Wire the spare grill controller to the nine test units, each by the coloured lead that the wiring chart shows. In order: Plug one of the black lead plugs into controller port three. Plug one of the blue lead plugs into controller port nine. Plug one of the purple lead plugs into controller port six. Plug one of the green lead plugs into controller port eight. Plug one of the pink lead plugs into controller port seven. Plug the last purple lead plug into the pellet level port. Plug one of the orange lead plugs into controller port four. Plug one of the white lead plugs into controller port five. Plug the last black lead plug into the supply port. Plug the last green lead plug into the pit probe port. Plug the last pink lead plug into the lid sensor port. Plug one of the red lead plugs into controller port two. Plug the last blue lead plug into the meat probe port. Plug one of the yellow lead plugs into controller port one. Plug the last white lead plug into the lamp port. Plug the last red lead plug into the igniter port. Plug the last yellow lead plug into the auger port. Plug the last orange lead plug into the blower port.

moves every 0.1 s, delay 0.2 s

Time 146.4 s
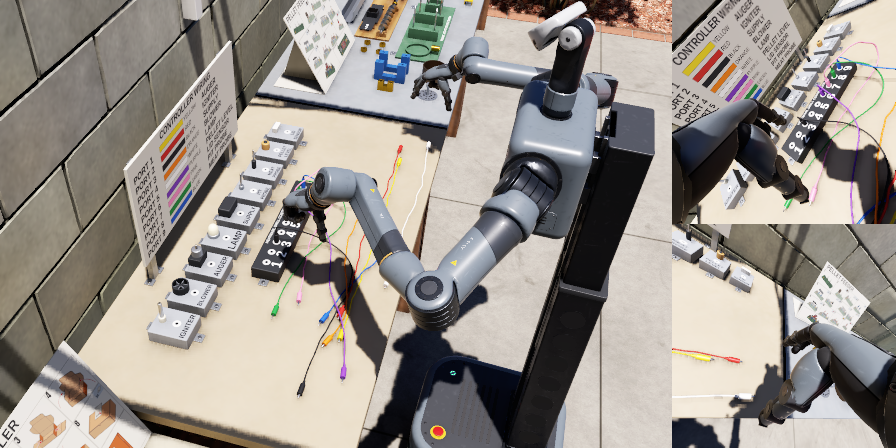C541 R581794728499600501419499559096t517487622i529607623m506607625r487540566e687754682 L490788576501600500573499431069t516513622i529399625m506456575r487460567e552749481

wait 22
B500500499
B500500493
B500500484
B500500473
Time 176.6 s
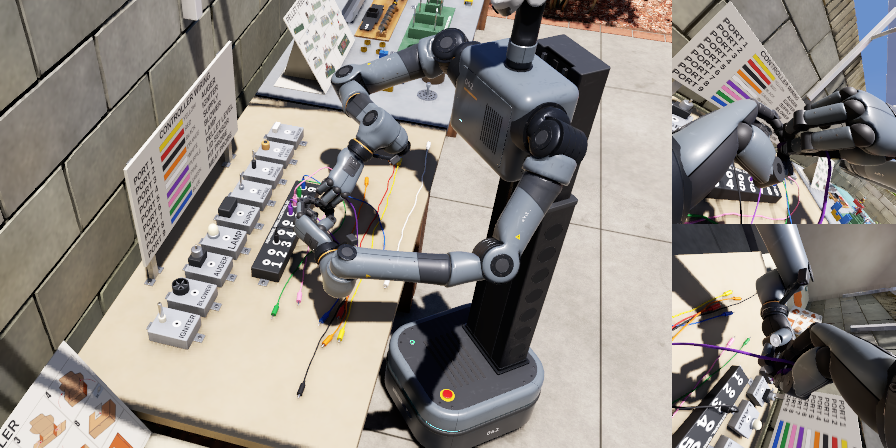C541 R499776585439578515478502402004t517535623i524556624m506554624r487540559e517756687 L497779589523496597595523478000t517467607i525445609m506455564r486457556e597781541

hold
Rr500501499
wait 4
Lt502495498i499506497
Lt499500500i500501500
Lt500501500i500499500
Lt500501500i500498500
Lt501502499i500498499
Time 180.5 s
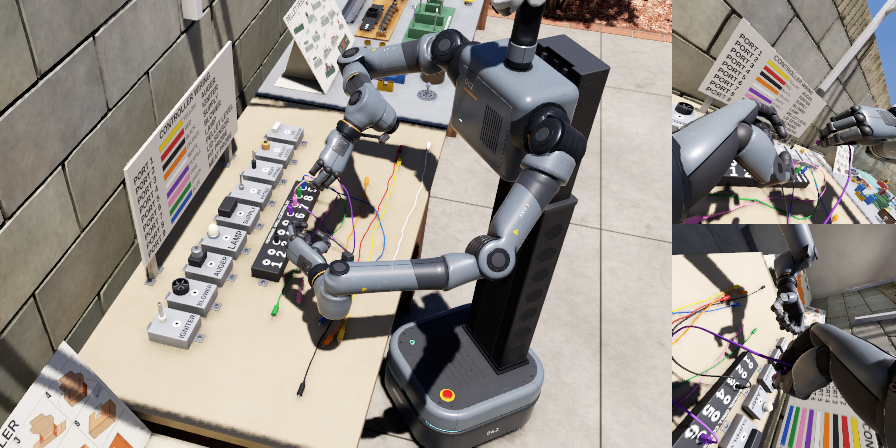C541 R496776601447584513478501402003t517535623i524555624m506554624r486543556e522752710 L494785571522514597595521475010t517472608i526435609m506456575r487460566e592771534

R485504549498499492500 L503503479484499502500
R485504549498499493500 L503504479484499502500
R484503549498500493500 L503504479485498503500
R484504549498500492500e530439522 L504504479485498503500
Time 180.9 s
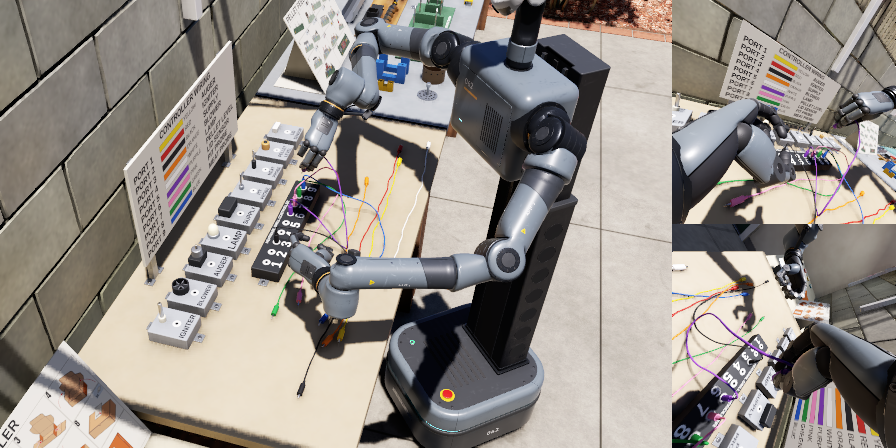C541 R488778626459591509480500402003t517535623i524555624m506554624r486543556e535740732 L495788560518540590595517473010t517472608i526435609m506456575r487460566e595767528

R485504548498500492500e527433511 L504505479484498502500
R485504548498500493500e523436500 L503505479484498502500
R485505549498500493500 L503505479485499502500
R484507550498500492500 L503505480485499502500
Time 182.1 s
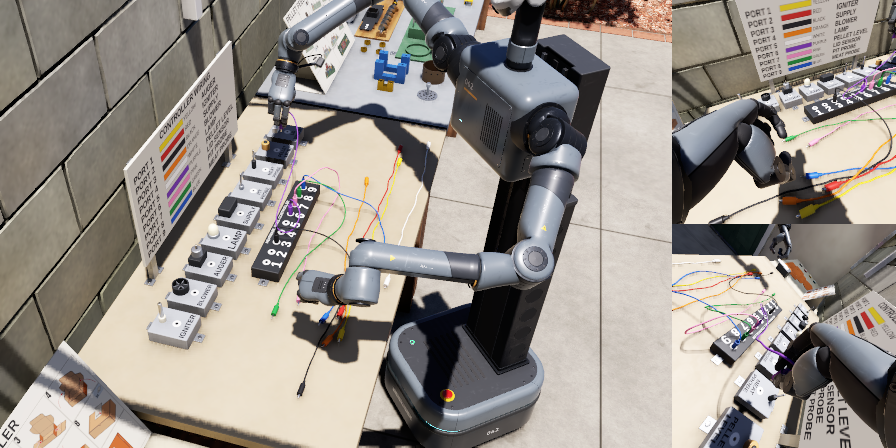C541 R468787690489599498480496402003t517535623i524555624m506554624r486543556e551704741 L499801533506590543596507471010t517472608i526435609m506456575r487460566e606759517

R492525527499500496500 L503522485485499502500
R495532516500500497500 L503524486486499502500
R497537506 L502526490487498502500
R499537500 L501528495490499502500
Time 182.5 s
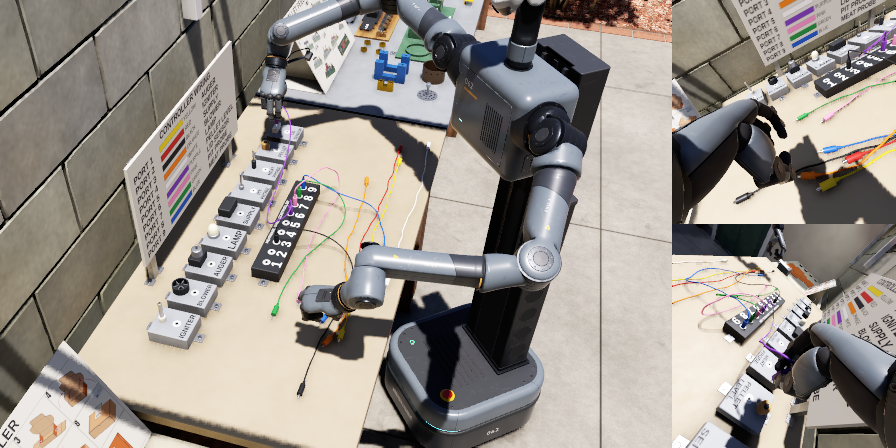C541 R464795706498600495481495402003t517535623i524555624m506554624r486543556e547716742 L500811525503598522596504472010t517472608i526435609m506456575r487460566e610759516

R500533499 L501528499492499501500
R500525500 L501525501494499501500
R500515500 L500517502496500501500
R500507500t501516494 L500510500497500501500
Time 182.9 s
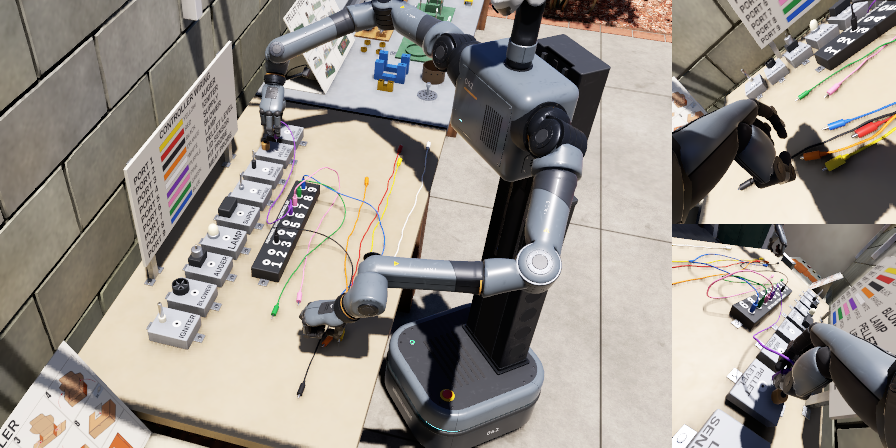C541 R463811707500600496481496402003t517535623i524555624m506554624r486543556e544728741 L500823522500600506596501474010t517472608i526435609m506456575r487460566e611763518

hold
L501501500
hold
hold
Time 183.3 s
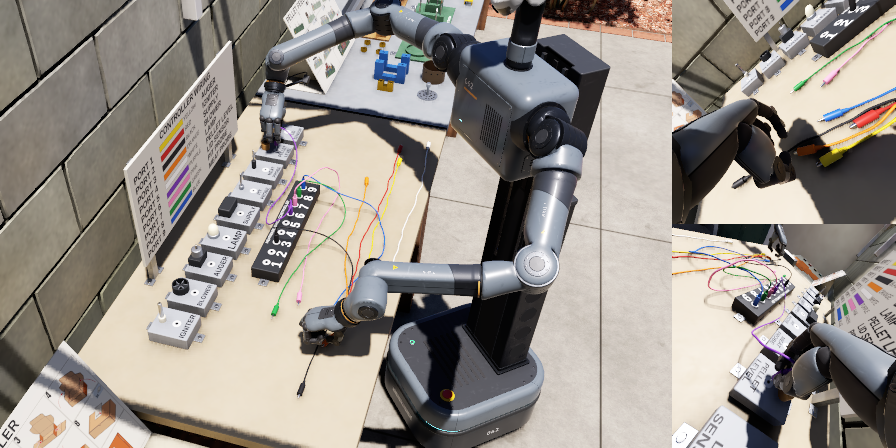C541 R463815708500600496481496402003t517535623i524555624m506554624r486543556e544731740 L500828522499600502597501474010t517472608i526435609m506456575r487460566e611765519

hold
R501501500499500500500 L502504502502500502500
R501503500 L504508504504500505500
R501504501 L505512505505500507500
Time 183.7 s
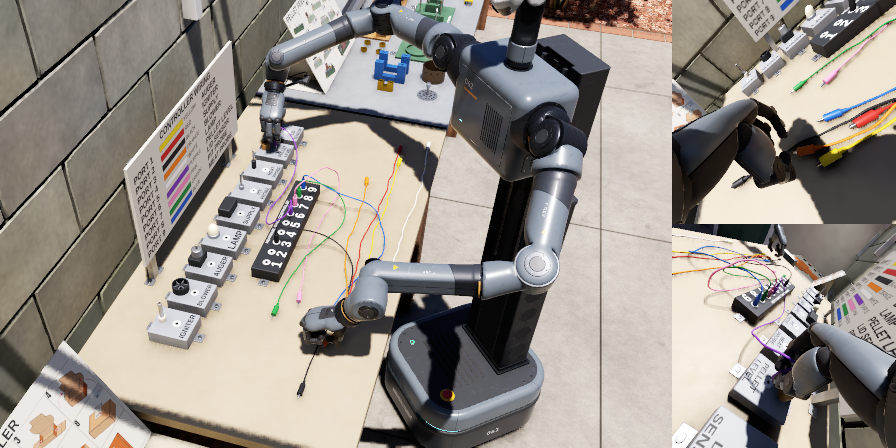C541 R463815708500600496481496402003t517535623i524555624m506554624r486543556e544731740 L500828522499600502597502474010t517472608i526435609m506456575r487460566e612765519

R500503501499499501500 L505513505505501508500
R500503500 L503513504504501505500
R500503500500500500500 L501510502
R500503500 L500508500
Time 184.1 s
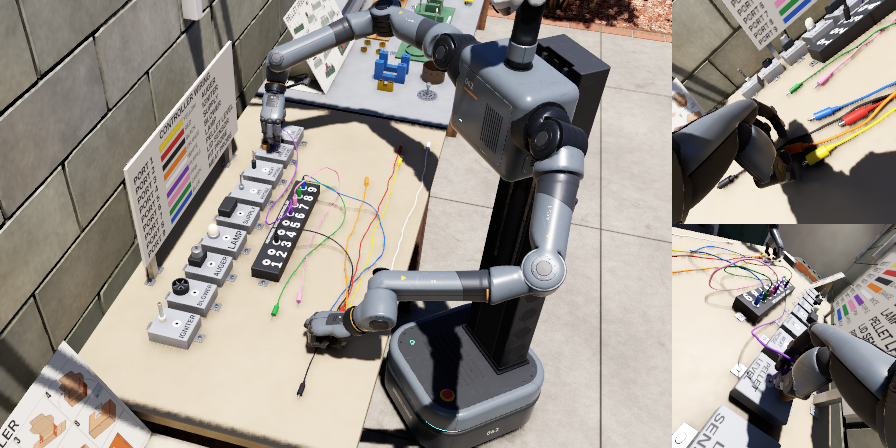C541 R463817708499600494482494402003t517535623i524555624m506554624r486543556e544732740 L502834525489599509596513474010t517472608i526435609m506456575r487460566e616768520

R500503500 L500506500
R500503500
R500503500
R500503500 L500502500
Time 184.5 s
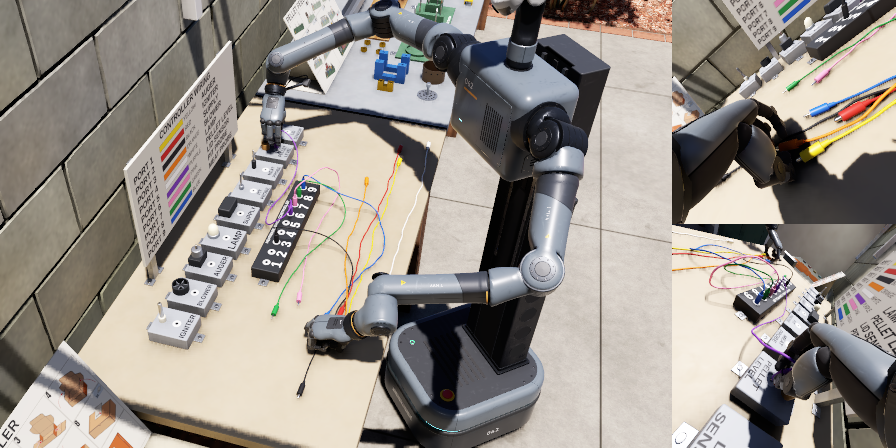C541 R463818708499600495482495402003t517535623i524555624m506554624r486543556e543733740 L502836525488599510595514474009t517472607i526435609m506456575r487460566e616769521

Lt500501500
Lt500501501
hold
R500503500t501519493i499492497m500489494 Lt500502501
R500505500t502523490i499490496m500487492
R501508500t502524490m500486492 Lt500502501
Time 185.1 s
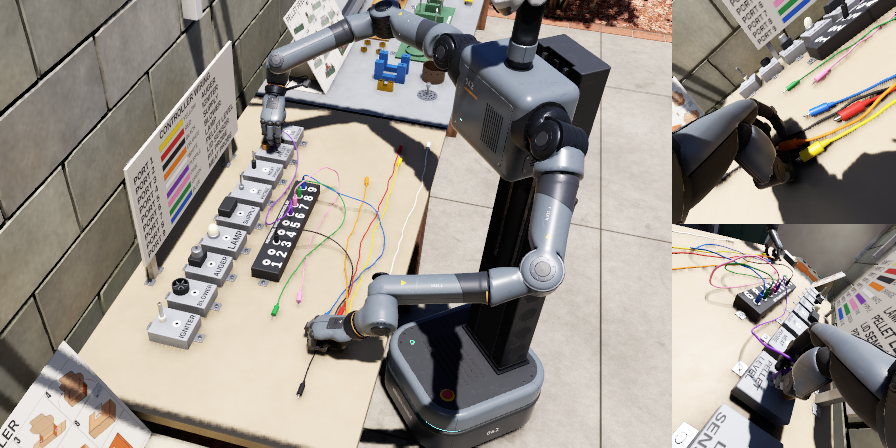C541 R463818708499600495482495402003t517535623i524555624m506554624r486543556e543733740 L502836525488599510595514474009t517471607i526435609m506456575r487460566e616769521

R501511501500500500500
R501512502i499489496
R502514502
R502515502 Lt500502501
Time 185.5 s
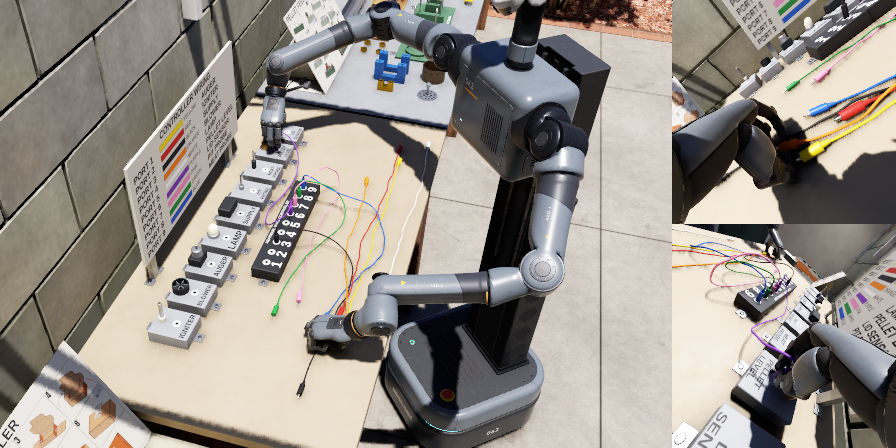C541 R463820708499600495482494402002t517536622i524555624m506554624r486543556e543734740 L502836525488599510595514474009t517471607i526435609m506456575r487460566e616769521

R502513501
R502512501t503523491i499488495m500488494
hold
Lt500503502
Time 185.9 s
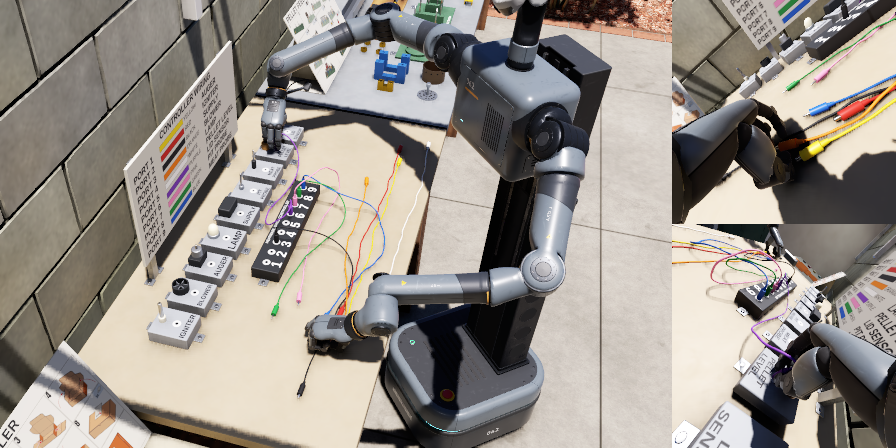C541 R464821708498600494482494402002t517536622i524555624m506554624r486543556e543736739 L502836525488599510595514474009t517472607i526435609m506456575r487460566e616769521

hold
Lt500499501i500503500
Lt500496500i500505500
hold
Li500505500
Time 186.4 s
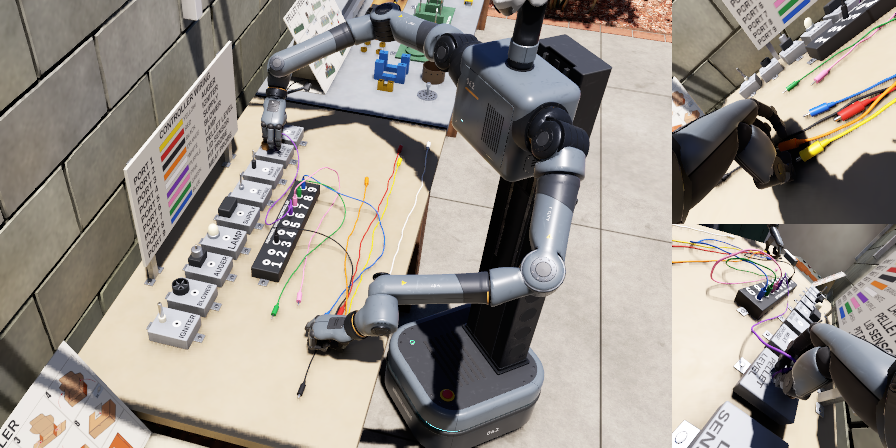C541 R464821708498600494482494402002t517536622i524555624m506554624r486543556e543736739 L502836525488599510595514474009t517472608i526436609m506456575r487460566e616769521

L498501501t500498500i500505500
Li500505500
Lt500502500i500501500
Lt500498499i500503498m500500499r500500499
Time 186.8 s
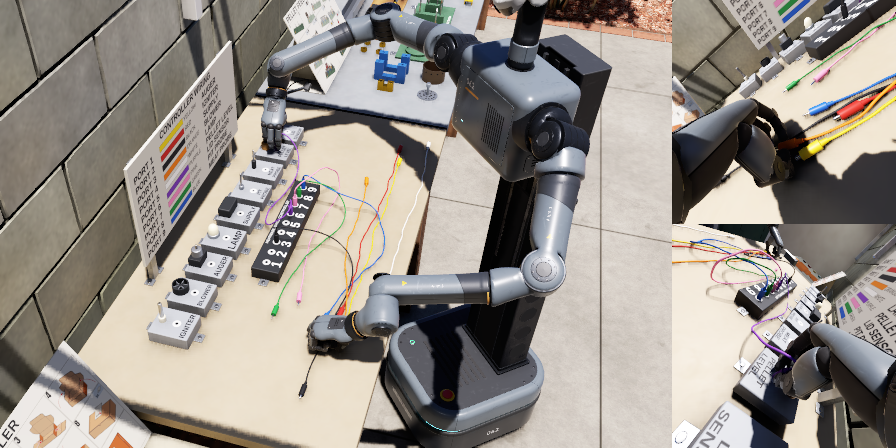C541 R464821708498600494482494402002t517536622i524555624m506554624r486543556e543736739 L503836525488599510595514474002t517468607i525442609m506456575r487460566e616769521

Lt501496499i500505498m500500497r500500497
hold
Lm500500497r500500497
L498502500t501496499m500500497r500500497
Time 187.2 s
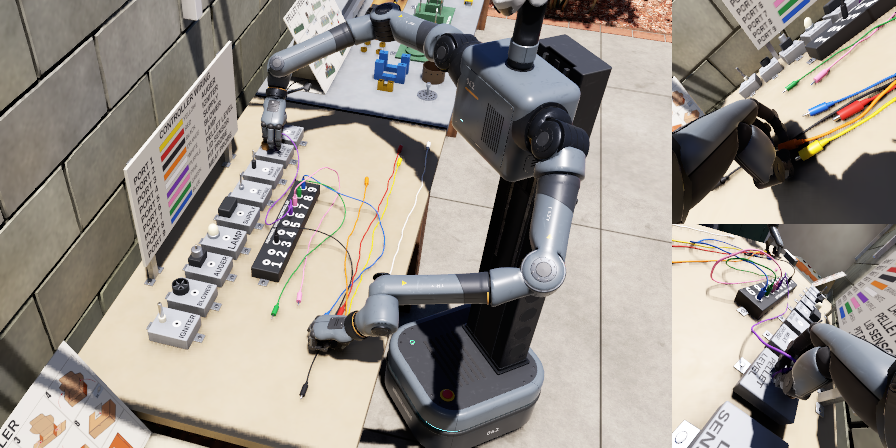C541 R464821708498600494482494402002t517536622i524555624m506554624r486543556e543736739 L502836525488599510595514474001t517468607i525444609m506456573r487460565e616769521

Lm500500497r500500497
Lm500500497r500500497
hold
Lm500500497r500499498
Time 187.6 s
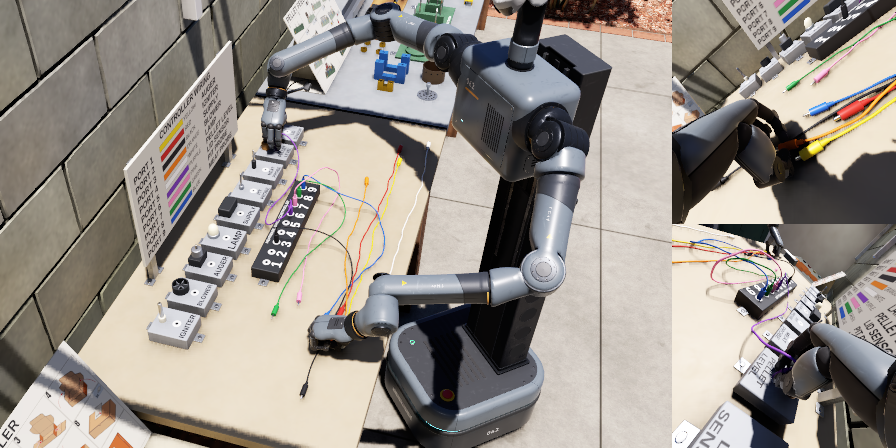C541 R464821708498600494482494402002t517536622i524555624m506554624r486543556e543736739 L502836525488599510595514474001t518468608i525445609m506456569r487460561e616769521

hold
Lt500494498i499505497r500499499
Rt502520492i499489495m500490495e503512500 Lt501491496i499508495r500499500
R502511501t502518493i499490496e507520501 Lt501489495i499511494m500499499r500499499
R502511502500500499500t502517494i499491496m500491496e509526501 Lm500499498
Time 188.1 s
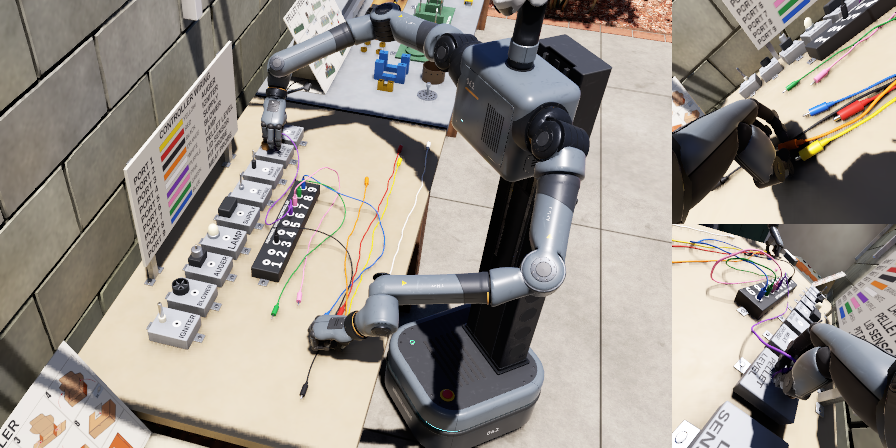C541 R464821708498600494482494402002t517536622i524555624m506554624r486543556e543736739 L502836525488599510595514474000t517467607i525445609m506456566r487459558e616769521

Re510527500 Lr500499499
R501510503t502516494m500492496e510528498
Rt501516495i499491497e510529496 Lt503489496r500500499
R501510503t501515495e509529494
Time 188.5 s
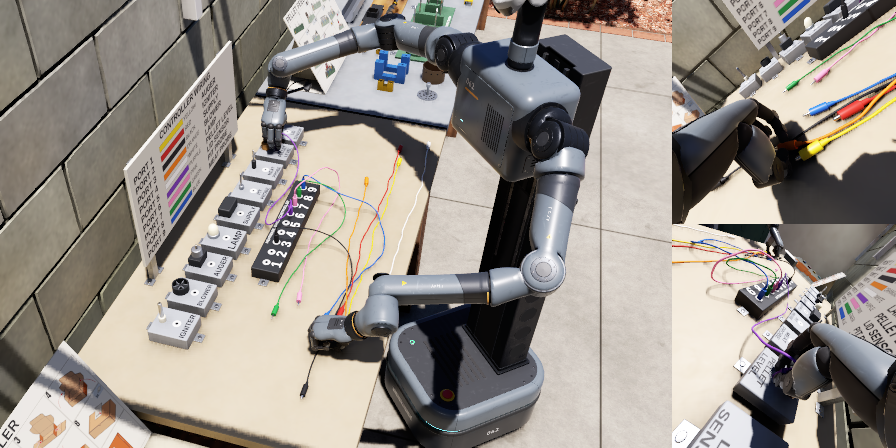C541 R464821708498600494482494402002t517536622i524555624m506554624r486543556e547743740 L502836525488599510595514474000t516466607i525445609m506455564r486457557e616770521

R501510504e509531491
Re508532488
R501510504e507531486
R501510504501501499500e506530484
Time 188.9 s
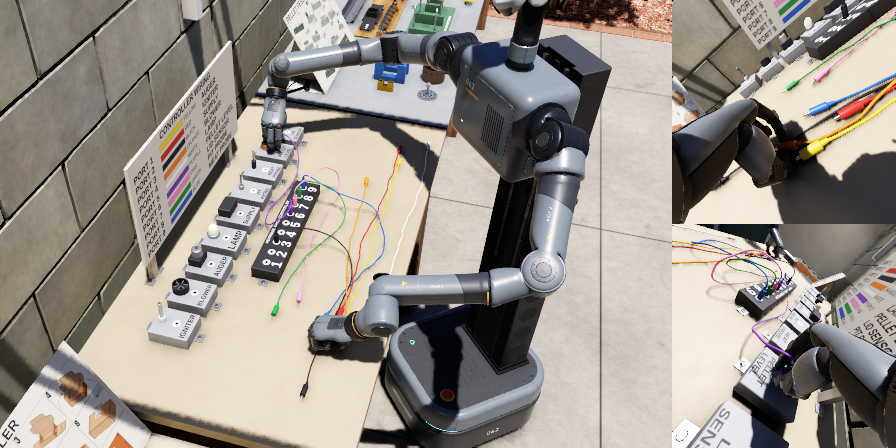C541 R464821707498600493482493402002t517537622i524556625m506554624r486543556e551755738 L502836525488599510595514474000t516466607i525445609m506455564r486458556e616770521

R501510505e504530481
R501507505t501507498i500495498m500495498e503522484 L499500501
R500502504501500500500t500499500i500499500m500499500e503510494 L499497501
R500499504i500501500m500501500e503502500 L498492501
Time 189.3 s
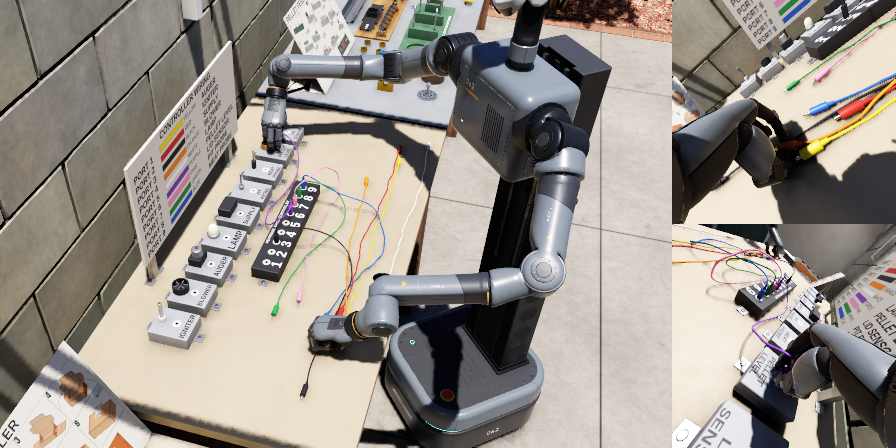C541 R464821707498600493482493402002t517537622i524557625m506555624r486543556e553767732 L502836525488599510595514474000t516466607i525445609m506455564r486458556e616769521

Rt500498500 L499485501502500500500
R500498503t500497500i500501499m500501499 L500480500505501499500
R500495502t500497500i500500499m500501499 L500478500507501499500
R500486501t500491501i501507499m500509499r500498504 L499477503509501498500
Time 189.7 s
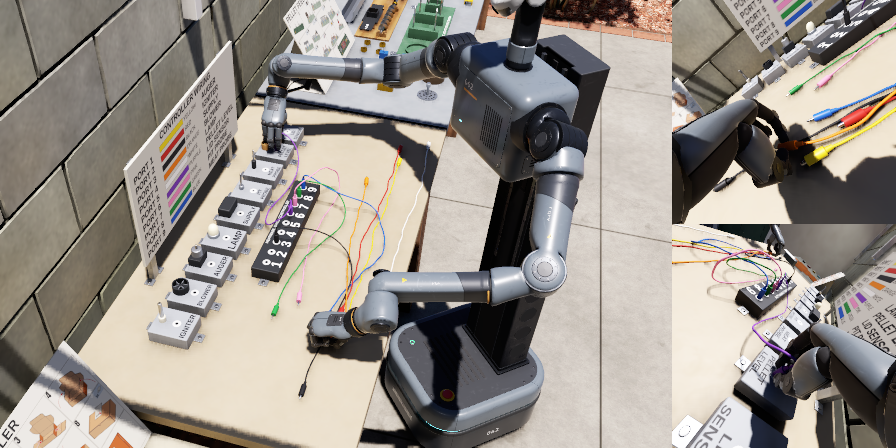C541 R464821707498600494482493402008t518536622i525561626m506559625r486543556e554770730 L502832525489599512596514474000t516466607i525445610m506455564r486458556e617769520

R501474501t499493501i501508499m500510499r500497506 L499478507511502498500
R501464501r500498507 L499479511512503498500
R501457498500501501500i500502500m500502500r500499506 L499480515512503497500
R503456491500501502500t500499500i500499500r500500504 L499480516513502497500
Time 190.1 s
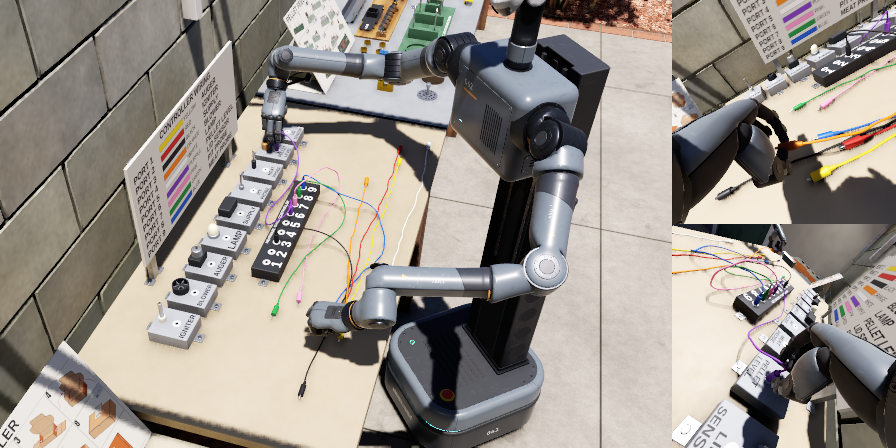C541 R464813708498600494482494402024t517528623i525568624m506568624r487541561e554768732 L502822527492596526595515474000t516466607i525445610m506455564r486458556e616765518

R505460482501500503500 L499481516514502497500
R508466471501500504500m500499500r500500501 L499482515513502497500
R511472462502500505500i500499500r500500501 L499482516513502497500
R513475458502501506500 L498481517513502497500
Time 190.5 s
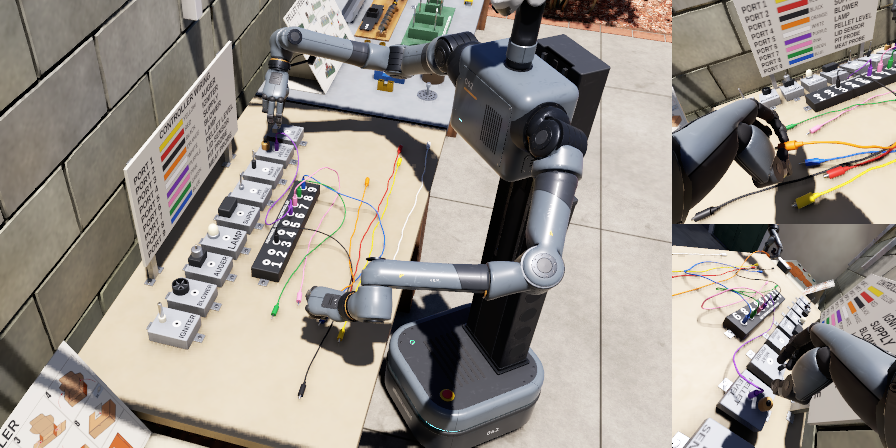C541 R465795702494600495481494402025t517527623i525568624m506568624r487540566e556765735 L501813535497589545595517473000t516466607i525445610m506455564r486458556e613765518

R514476457501501506500 L498481517513503497500
R513476456501501506500 L498481516513503497500
R512476455502500506500 L499482517514502497500
R512476455502500507500 L498482517514502497500
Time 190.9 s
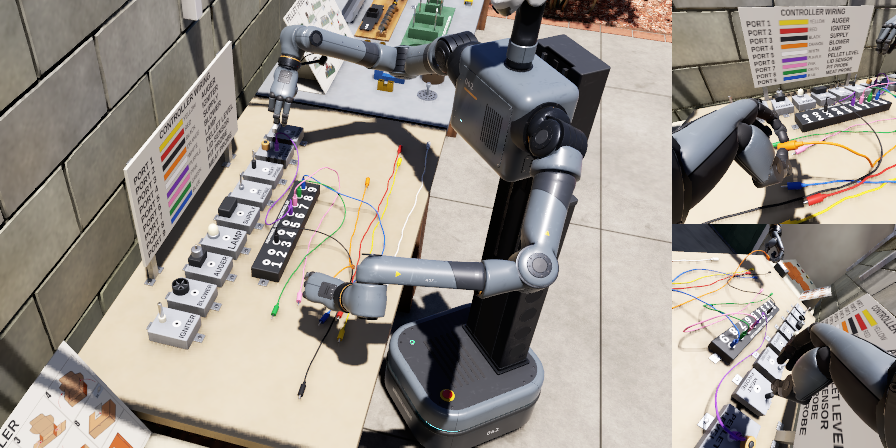C541 R471784684484599498481495402024t517527623i525567624m506568624r487540567e559766736 L501805543502579561595518473000t516466607i525445610m506455564r486458556e610765519

R513476455501500507500 L498484518513502497500
R514478455501500506500 L498486520513502497500
R514482454502500506500 L499489521513502497500
R514487451502500507500 L499491522513502497500e494504506
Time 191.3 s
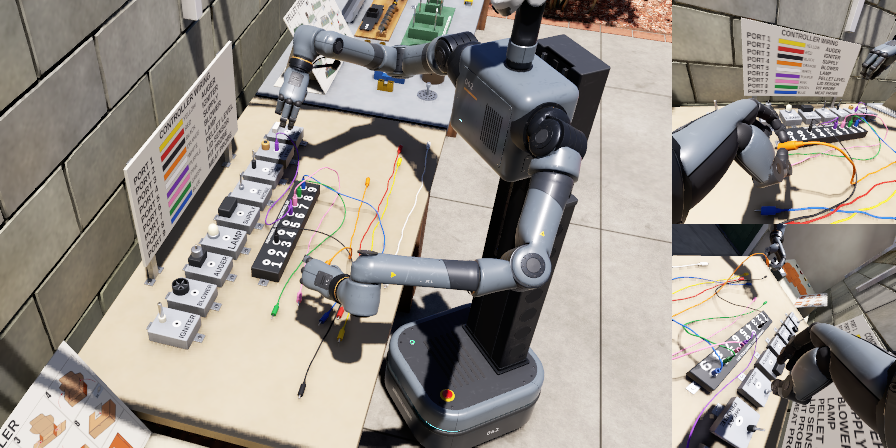C541 R476773664475597501481496402024t517527623i525567624m506568624r487540567e556765736 L500797551507565576595519474000t516466607i525445610m506455564r486458556e607766521

R515490450502500507500 L498492522513502498500
R515492450502500507500 L498491522513502498500
R515493450501500507500e473499480 L499492522513502497500
R515492450501500508500e471501474 L499492523513502497500
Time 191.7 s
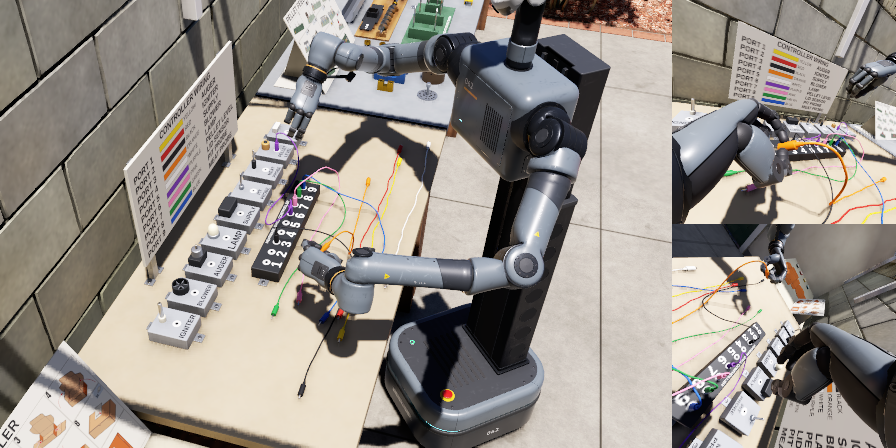C541 R482767643465594505481498402024t517527623i525567624m506568624r487540567e548762732 L499792561512549586595521475000t516466607i525445610m506455564r486458556e604768524

R515492450502500508500e469500469 L498492523514503497500
R515492450502500507500e469500464 L498491522514503497500
R515493450502501507500e469499458 L498491523513502497500
R515494450502501507500e472499454 L499492523513502497500
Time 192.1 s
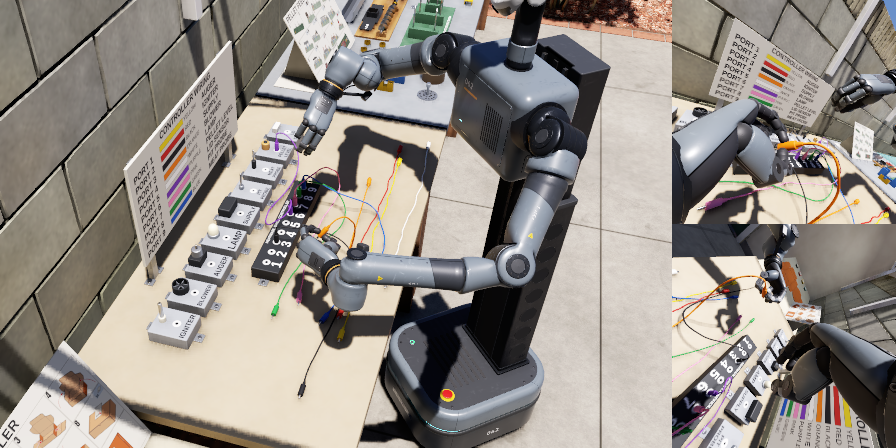C541 R489764622454589508481499402024t517527623i525567624m506568624r487540567e535761721 L499787571517530594595521476000t516466607i525445610m506455564r486458556e601772529

R516494450502500507500e475499451 L499492523513502497500
R516494451502500506500 L499492523513502498500
R515494453502500506500 L499492522512502498500
R513495461501500506500 L499493518510501498500
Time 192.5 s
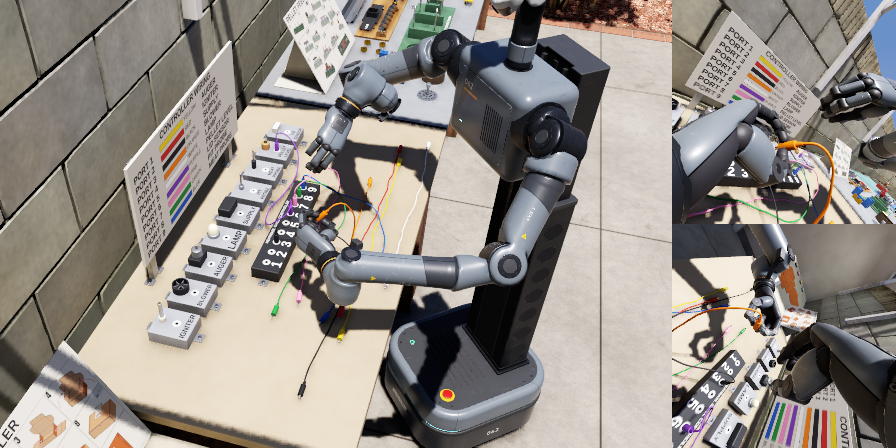C541 R495761600445583512479500402024t517527623i525567624m506568624r487540567e523760701 L498783581521510597595522477000t516466607i525445610m506455564r486458556e599776534

R509497473501499504500 L499495513507501498500
R505499485 L499497508504501499500
R502500495
R501500500499500500500
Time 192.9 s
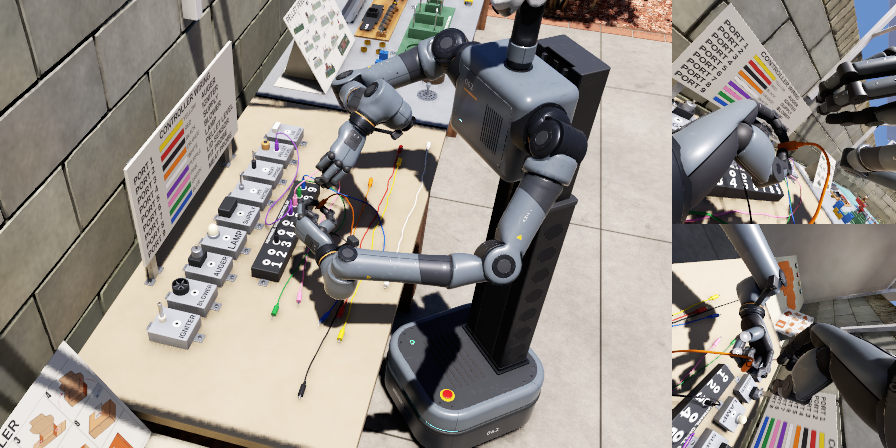C541 R500759585439578514480501402024t517527623i525567624m506568624r487540567e517758683 L498780588523496597595523478000t516466607i525445610m506455564r486458556e598779539

hold
hold
L501500500
hold
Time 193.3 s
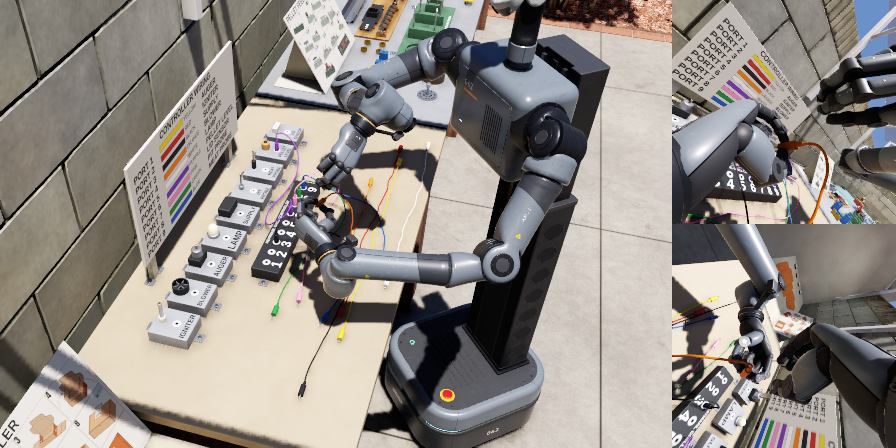C541 R500759585439578513479500402024t517527623i525567624m506568624r487540567e517758681 L497780589524496597595523478000t516466607i525445610m506455564r486458556e597780540

hold
hold
hold
hold
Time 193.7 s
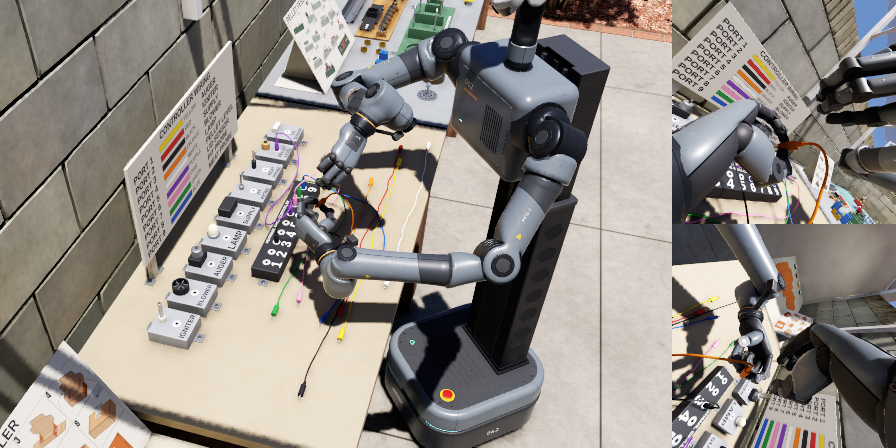C541 R500759585439578513480500402024t517527623i525567624m506568624r487540567e517758682 L497780589524496597595523478000t516466607i525445610m506455564r486458556e597780540

hold
hold
hold
hold
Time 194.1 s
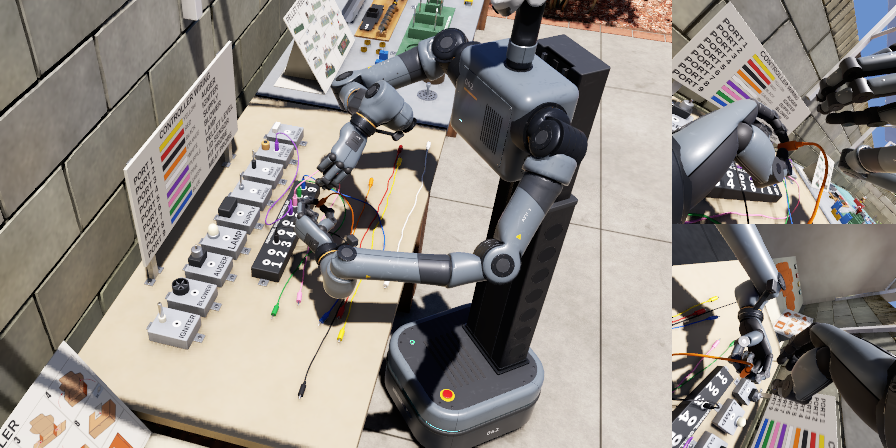C541 R500759585439578513480500402024t517527623i525567624m506568624r487540567e517758682 L498780589524496597595523478000t516466607i525445610m506455564r486458556e597780540

hold
hold
hold
hold
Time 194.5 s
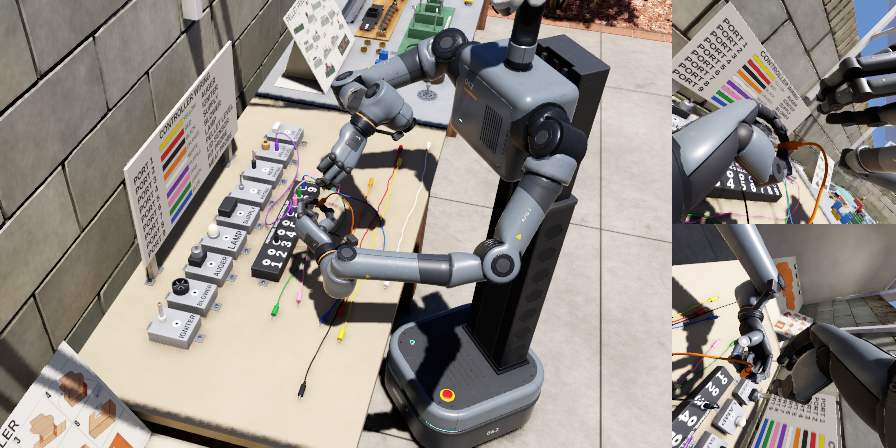C541 R500759585439578513480500402024t517527623i525567624m506568624r487540567e517758682 L498780589524496597595523478000t516466607i525445610m506455564r486458556e597780540

R499506500
R499513500501501500500
R498520500
R498525500501501499500
R498526501501501499500
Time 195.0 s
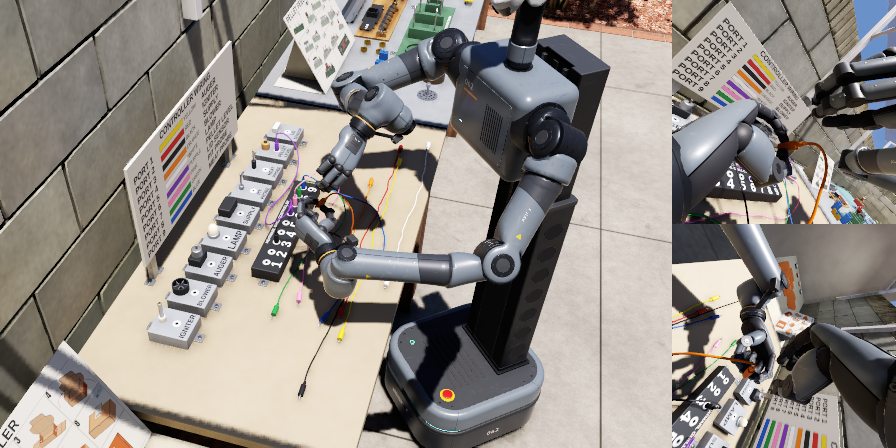C541 R500761585439578514479501402024t517527623i525567624m506568624r487540567e518759682 L498780589524496597595523478000t516466607i525445610m506455564r486458556e597780540

R499522501501501500500
R501517500
R502512499
R502509500
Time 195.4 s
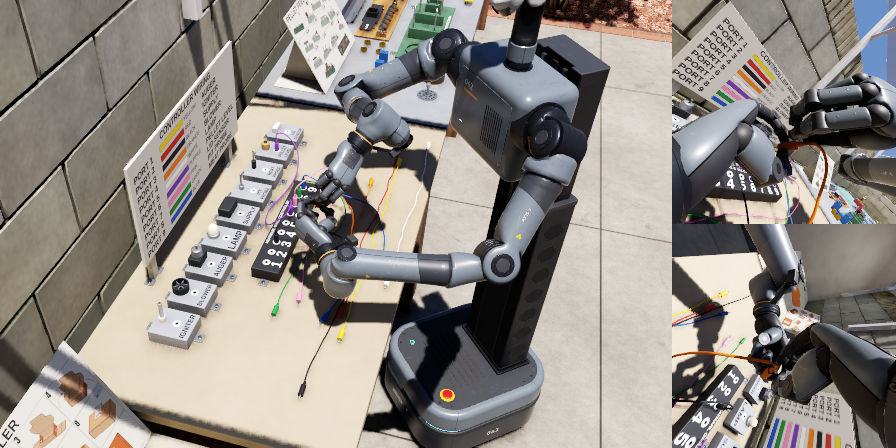C541 R499772585440578516478503403024t517527623i525567624m506568624r487540567e520762684 L497780589524496597595523478000t516466607i525445610m506455564r486458556e597780540

R501506500
R501503500
hold
R500500500
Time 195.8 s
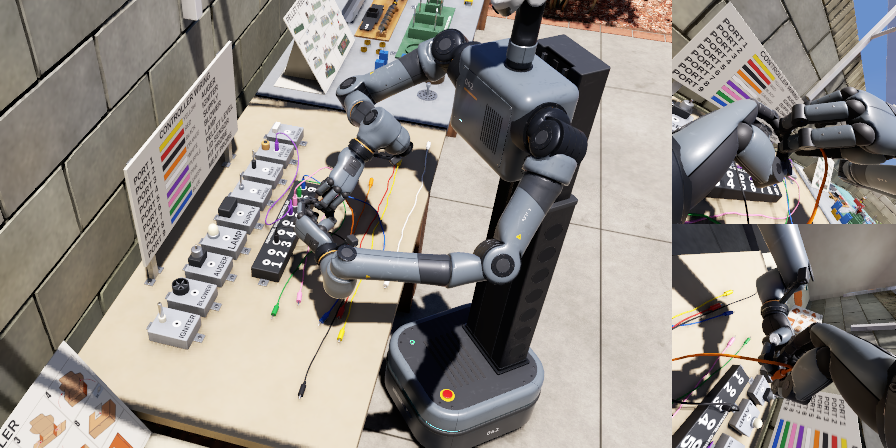C541 R500776585440578516478503403024t517527623i525567624m506568624r487540567e521764685 L498780589524496597595523478000t516466607i525445610m506455564r486458556e597780540

hold
Rt500501500i500498500m500498500
Rt500503500i500496500m500496500
Rm500496500
Rt500503500i500496500m500496500
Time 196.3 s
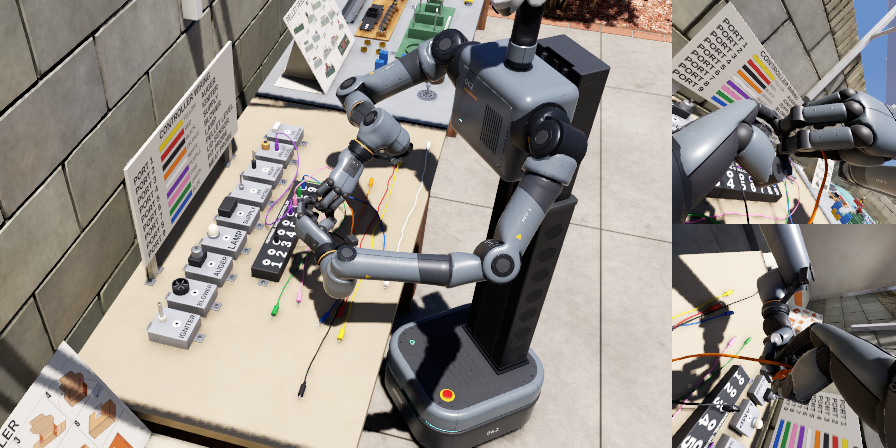C541 R500777585440578516478503403023t517527623i525566624m506567624r487540567e521764685 L498780589524496597595523478000t516466607i525445610m506455564r486458556e597780540

Ri500496500m500496500
Rt500502500i500496500m500496500
Rt500503500i500496500m500496500
Ri500495500m500496500
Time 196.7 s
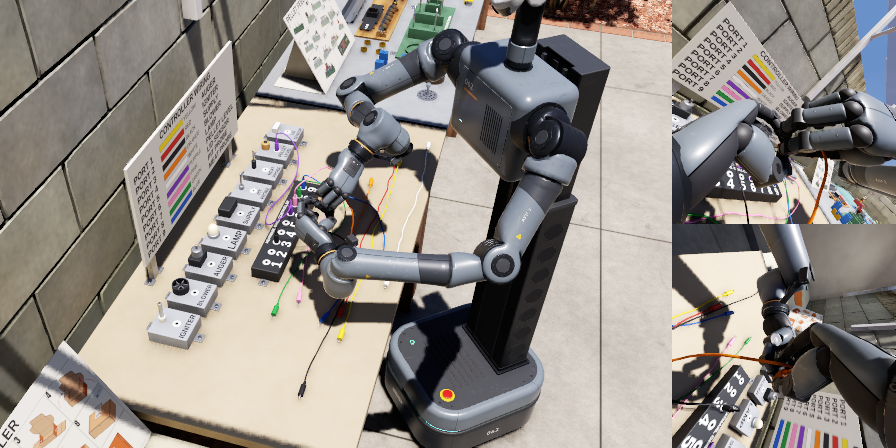C541 R500777585440578516478503403015t517530623i525562625m506561624r487540567e521764685 L498780589524496597595523478000t516466607i525445610m506455564r486458556e597780540

Rt500503500i500495500m500496500
Rt500498500i499494499m500496500
Ri499493499m500495500 L500499500
Rm500495500
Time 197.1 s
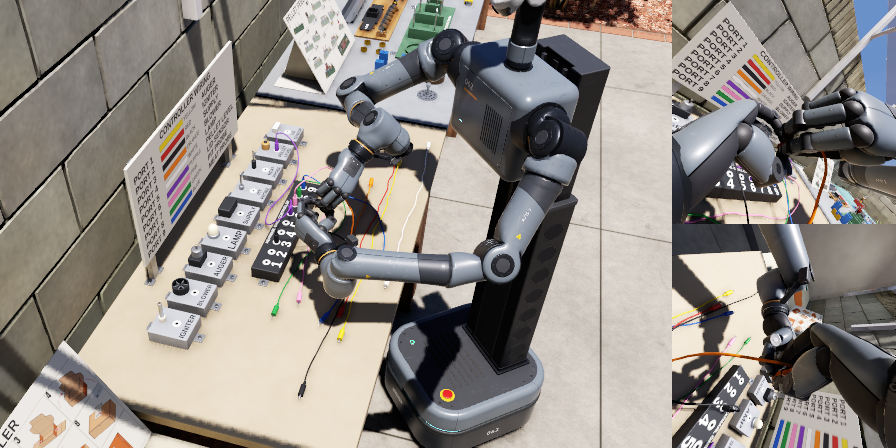C541 R500776585440578516478503403009t517532623i525558625m506557625r487540567e521764685 L498780589524496597595523478000t516466607i525445610m506455564r486458556e597780540

Rt500505499i500497499m500499499
Rt501512497i500495497m500497497r500500498
Rt502518495i499492496m500494496r500500497
Rt502518495i499490496m500493496r500500497
